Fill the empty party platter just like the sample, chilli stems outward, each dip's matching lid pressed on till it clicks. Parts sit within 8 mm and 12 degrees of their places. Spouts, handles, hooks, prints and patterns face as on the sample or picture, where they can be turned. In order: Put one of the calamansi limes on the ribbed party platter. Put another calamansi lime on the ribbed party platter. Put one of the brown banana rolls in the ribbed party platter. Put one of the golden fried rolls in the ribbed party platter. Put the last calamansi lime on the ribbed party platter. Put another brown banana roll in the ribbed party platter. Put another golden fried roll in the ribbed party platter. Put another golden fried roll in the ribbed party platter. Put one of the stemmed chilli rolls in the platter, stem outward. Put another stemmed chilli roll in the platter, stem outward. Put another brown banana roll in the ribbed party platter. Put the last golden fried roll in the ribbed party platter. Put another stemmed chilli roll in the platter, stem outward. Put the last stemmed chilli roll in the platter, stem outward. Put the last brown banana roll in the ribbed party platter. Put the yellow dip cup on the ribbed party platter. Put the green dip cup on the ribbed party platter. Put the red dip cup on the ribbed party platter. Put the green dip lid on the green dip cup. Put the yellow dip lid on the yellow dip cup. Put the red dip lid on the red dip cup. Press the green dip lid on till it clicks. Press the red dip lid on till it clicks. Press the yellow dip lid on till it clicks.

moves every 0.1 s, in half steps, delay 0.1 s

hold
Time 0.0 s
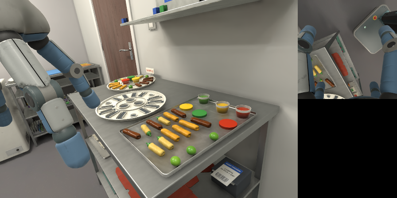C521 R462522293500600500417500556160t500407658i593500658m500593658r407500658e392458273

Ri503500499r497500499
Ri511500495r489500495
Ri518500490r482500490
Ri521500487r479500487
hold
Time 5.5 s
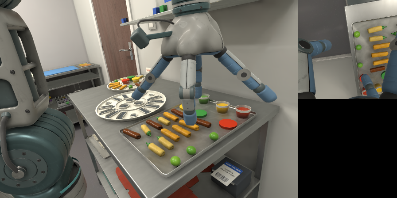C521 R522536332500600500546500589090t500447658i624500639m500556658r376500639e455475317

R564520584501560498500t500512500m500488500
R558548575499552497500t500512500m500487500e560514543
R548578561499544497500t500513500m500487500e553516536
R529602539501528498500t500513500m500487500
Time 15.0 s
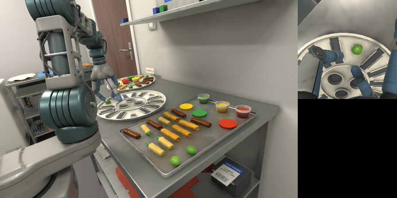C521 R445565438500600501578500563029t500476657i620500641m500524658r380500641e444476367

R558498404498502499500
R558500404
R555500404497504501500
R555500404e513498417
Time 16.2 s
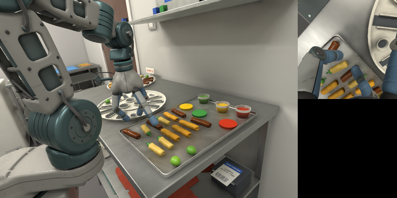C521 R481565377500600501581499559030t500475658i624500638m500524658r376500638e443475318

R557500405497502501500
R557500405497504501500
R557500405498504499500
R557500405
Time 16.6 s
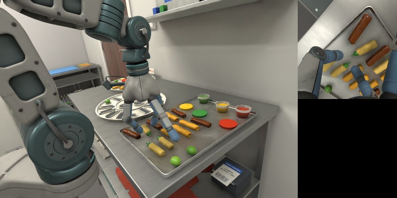C521 R493565356499600500582500557030t500475658i624500638m500524658r376500638e440475313

R557502405498502499500
R553506410498504499500
R543514430
R529520454
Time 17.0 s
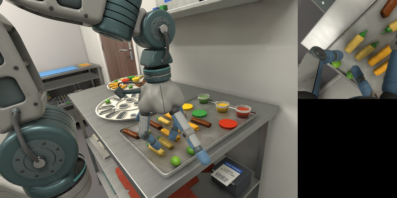C521 R505566337500600501583500556030t500475658i624500638m500524658r376500638e443474312

R513516480
hold
R500500500
hold
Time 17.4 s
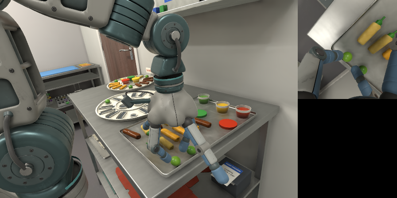C521 R507568332500600500583500556030t500475658i624500638m500524658r376500638e445474312

R500502500
R499510502
R499518502502502501500
R499520502
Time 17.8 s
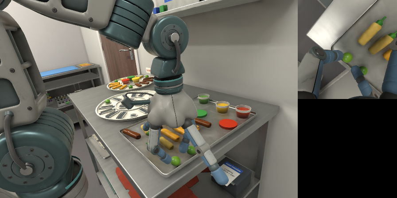C521 R507570333500600500583500555030t500475658i624500638m500524658r376500638e445474312

R498518499502500501500
R500514500502500501500
R500512500
hold
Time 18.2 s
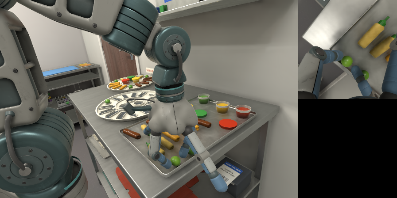C521 R507574332499600501583500555030t500475658i624500638m500524658r376500638e447474313

hold
hold
Rt500506500m500495500
R499500502
Rt500506500m500495500e501500491
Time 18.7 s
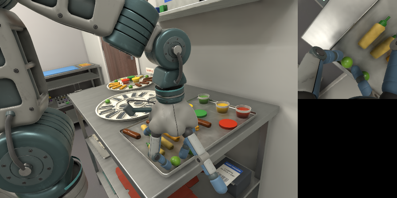C521 R507574333499600501583500555026t500478658i624500638m500523658r376500638e447474313

Rt500504500
Rt500504498i499500501m500495498r501500501
Rt500503498i497500503r503500503
Ri496500504r504500504
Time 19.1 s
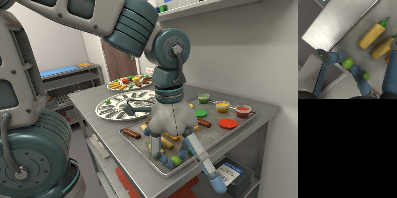C521 R507574333499600501583500555021t500481658i624500639m500521658r376500639e447474311

hold
hold
R500496500i498500502r502500502
R498480503
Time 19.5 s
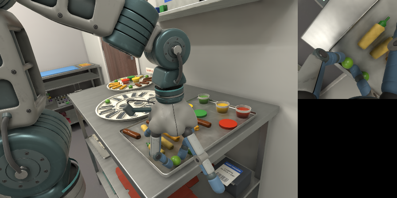C521 R507574333499600501583500555021t500481658i620500642m500521658r380500642e448474311

R495464511
R482458541500498500500
R469464571500496500500
R461478587500496500500
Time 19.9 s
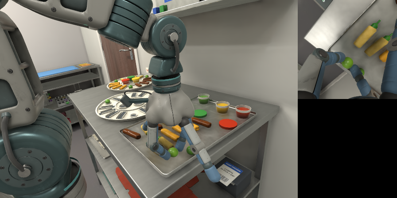C521 R505568336499600502583500555021t500481658i619500643m500521658r381500643e444474311

R457490592500496500500
R458496595500496500500
R458498597500496500500
R457500596499496502500
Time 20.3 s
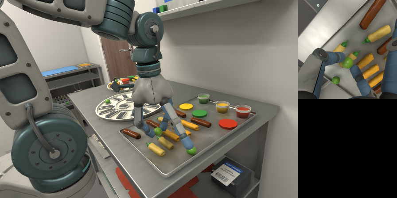C521 R496564358500600501581499558021t500481658i619500643m500521658r382500643e443475316

R457500596499496502500
R458500595502494501500
R458500595
R458500595500496500500
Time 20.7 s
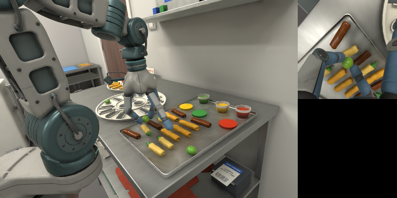C521 R488564376500600500580500560021t500481658i619500643m500521658r382500643e446475323

R458502595500496500500
R458506595500494500500
R461512587
R471522565
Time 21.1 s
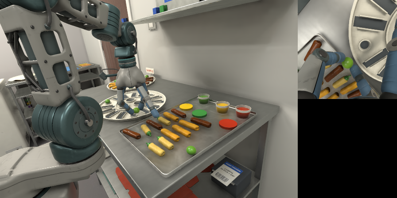C521 R478565399500600499578500563021t500481658i619500643m500521658r382500643e450474340

R483526539503498499500
R494518516
hold
R500500500
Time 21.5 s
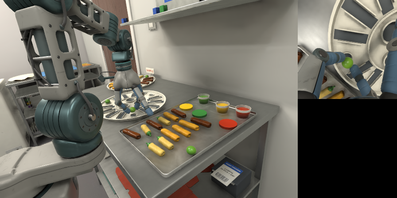C521 R474570406500600500577500564021t500481658i619500643m500521658r382500643e451474345

hold
R500502500
R501508498
R501514496
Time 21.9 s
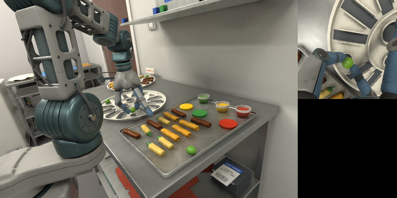C521 R474570406500600500577500564021t500481658i619500643m500521658r382500643e451474345

R501516496
R501512498
hold
hold
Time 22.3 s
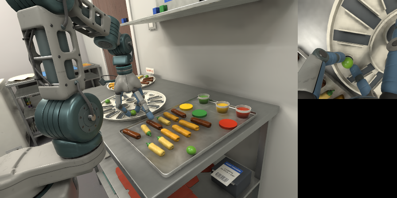C521 R475573406500600500577500564021t500481658i619500643m500521658r382500643e451475346

hold
Rt500501500m500497499
R500498500t500501500m500501500
Rt500498500m500502500
R500496500t500496500m500504500
R504482498
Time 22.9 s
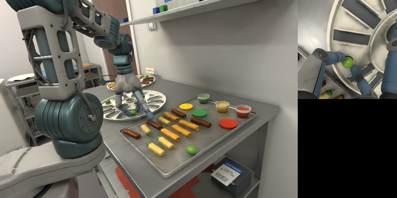C521 R475572406500600500577500564024t500480658i619500643m500523658r382500643e451474345

R512466493t500497500i501500499m500501500r499500499
R541464479i503500497r497500497
R568472467t500500499i504500496r496500496
R586484459i504500496m500499499r496500496
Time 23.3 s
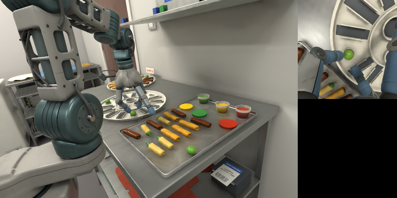C521 R480566403500600501577499564030t500476658i620500642m500524658r380500642e451474342

R590492457i503500497r497500497
R591498455r498500498e533504494
R592500453
R592500453
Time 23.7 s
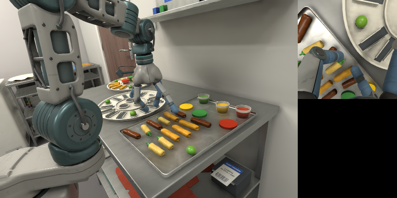C521 R499565393500600500577500564028t500476657i623500638m500523657r377500639e458475340

R591500458
R591500458
R591502455
R588508456
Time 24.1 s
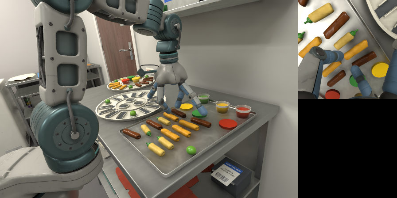C521 R519565384499600501577500564028t500476657i624500638m500523657r376500638e467478341

R583514459498498499500
R561522471
R536526483
R514518493
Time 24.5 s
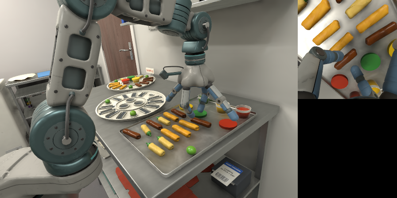C521 R534568376499600500576501565028t500476657i624500638m500523657r376500638e476481342

hold
hold
hold
R502502504502502501500
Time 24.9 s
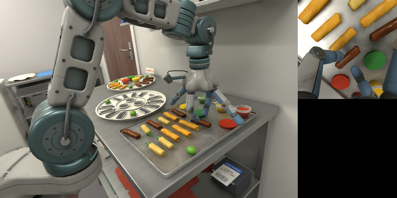C521 R535570376500600500576500565028t500476657i624500638m500523657r376500638e476481342

R506504506503502502500
R506510506503502502500
R501514503503502502500
R500514500505502503500
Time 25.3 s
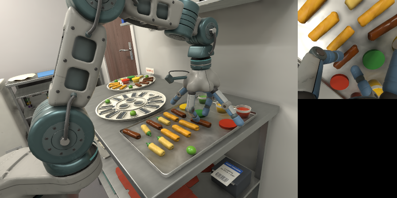C521 R536571377498600502577500564028t500476657i624500638m500523657r376500638e478482342

R501512498
R503508499503500502500
R501504503
R505500503
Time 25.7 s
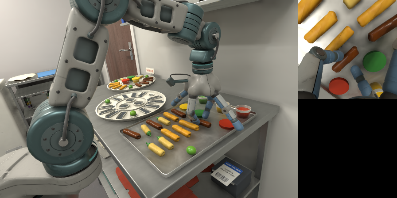C521 R536573377497600504577500563028t500476657i624500638m500523657r376500638e479483341

R507500507
R507500507
hold
R500500500
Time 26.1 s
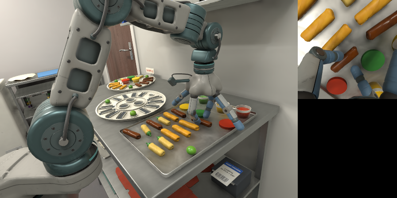C521 R537573378496600504577500563028t500476657i624500638m500523657r376500638e480484342

R497502498
R495504497
R498506496
hold
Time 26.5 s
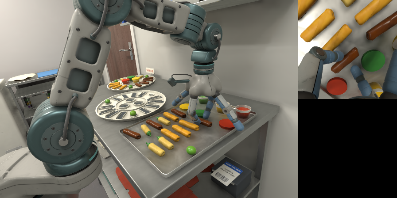C521 R537574377496600504577500563028t500476657i624500638m500523657r376500638e480484342

hold
hold
Rt500504500m500496500
hold
R501500498t500504500m500496500
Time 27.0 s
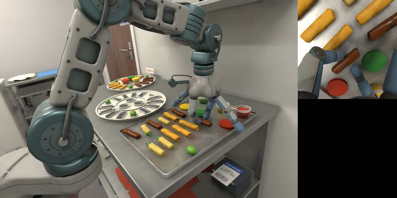C521 R537574377496600504577500563027t500477657i624500638m500523657r376500638e480484342

Rt500504500m500496500
Rt500504500m500496500
Rt500505500m500496500
Rt500501499i499500501m500498499r501500501
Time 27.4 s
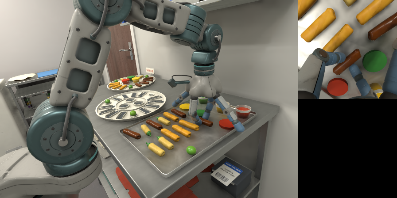C521 R537574377496600504577500563017t500482658i624500638m500519658r376500638e480484342

Ri497500503m500498498r504500503
Ri495500504r505500504
Rt500502499i495500504m500496498r505500504
hold
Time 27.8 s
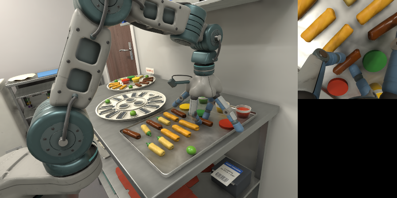C521 R537575377496600504577500563018t500482657i621500640m500518657r379500641e480484342

hold
R500496500i499500501m500497500r502500502
R499490502
R495474504
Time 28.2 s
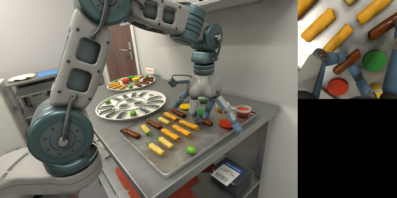C521 R537574377496600504577500563017t500482657i618500643m500518657r382500643e480484342

R489460509498498499500
R468458534498492499500
R444466561498486499500
R429480577498482499500
